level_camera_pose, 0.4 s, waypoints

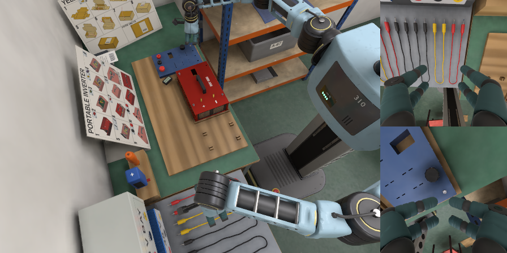R -38 838 885, 0 100 0, 15 0 99, 16, tips 19 -16 109, 19 16 109, -19 16 109, -19 -16 109. L 15 714 83, 0 100 0, -37 0 93, 60, tips 19 38 131, 19 -38 131, -19 -38 131, -19 37 131. Base. Camera 896, -6 90 43, 100 6 0
R490710471500600500515500599016t500500500i500500500m500500500r500500500 L504678271500600500463500593060t500500500i500500500m500500500r500500500 B500500500

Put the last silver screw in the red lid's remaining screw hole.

R491720472500600499516501599016
